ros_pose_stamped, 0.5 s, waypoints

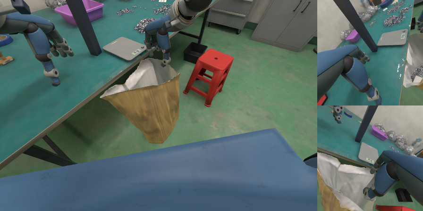R 652 -108 795, 5 3 -100, 87 49 6, 44, tips 27 27 196, 26 123 198, 11 70 119, -18 64 106. L 582 289 855, 0 0 -100, -100 0 0, 154, tips 26 17 196, 37 -167 198, 7 -168 200, -22 -169 194. Camera 90 -13 1169, 58 -11 -81, -18 -98 0
right_pose: {position: {x: 0.6520, y: -0.1083, z: 0.7949}, orientation: {x: 0.502, y: 0.864, z: 0.024, w: 0.016}}
right_gripper: {position: 0.0443}
right_thumb: {thumb_x: 0.0269, thumb_y: 0.0266, thumb_z: 0.1962}
right_index: {index_x: 0.0263, index_y: 0.1232, index_z: 0.1977}
right_middle: {middle_x: 0.0110, middle_y: 0.0704, middle_z: 0.1193}
right_ring: {ring_x: -0.0183, ring_y: 0.0645, ring_z: 0.1061}
left_pose: {position: {x: 0.5823, y: 0.2887, z: 0.8555}, orientation: {x: 0.707, y: -0.707, z: -0.001, w: 0.002}}
left_gripper: {position: 0.1536}
left_thumb: {thumb_x: 0.0264, thumb_y: 0.0173, thumb_z: 0.1964}
left_index: {index_x: 0.0371, index_y: -0.1671, index_z: 0.1985}
left_middle: {middle_x: 0.0070, middle_y: -0.1677, middle_z: 0.1996}
left_ring: {ring_x: -0.0221, ring_y: -0.1686, ring_z: 0.1937}

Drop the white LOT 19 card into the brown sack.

right_pose: {position: {x: 0.6525, y: -0.1085, z: 0.8773}, orientation: {x: 0.502, y: 0.865, z: 0.023, w: 0.014}}
right_gripper: {position: 0.0429}
right_thumb: {thumb_x: 0.0268, thumb_y: 0.0273, thumb_z: 0.1966}
right_index: {index_x: 0.0262, index_y: 0.1229, index_z: 0.1978}
right_middle: {middle_x: 0.0110, middle_y: 0.0704, middle_z: 0.1189}
right_ring: {ring_x: -0.0184, ring_y: 0.0648, ring_z: 0.1059}
left_pose: {position: {x: 0.5825, y: 0.2887, z: 0.8554}, orientation: {x: 0.707, y: -0.707, z: -0.001, w: 0.001}}
